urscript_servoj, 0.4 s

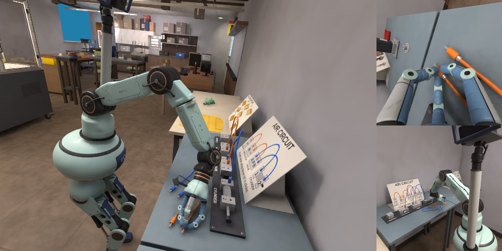R joints 25 54 87 -62 56 -41, 411 -413 15, -32 -69 -64, 28 58 -77, 8, tips 0 -10 144, 12 4 145, -13 4 145. Torso joints 291. Base. Camera 351 -835 572, 7 91 -41, 99 -3 10
servoj([0.4286, 0.9362, 1.5125, -1.0902, 0.9724, -0.7185])
rq_move(241)
set_thumb([0.000, -0.010, 0.144])
set_index([0.012, 0.004, 0.145])
set_middle([-0.013, 0.004, 0.145])
set_torso([0.291])
set_base([0.000, 0.000, 0.0000])

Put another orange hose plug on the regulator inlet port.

servoj([0.4235, 0.9166, 1.5207, -1.0800, 0.9808, -0.7292])
rq_move(255)
set_thumb([0.000, -0.007, 0.143])
set_index([0.003, 0.002, 0.141])
set_middle([-0.003, 0.002, 0.141])
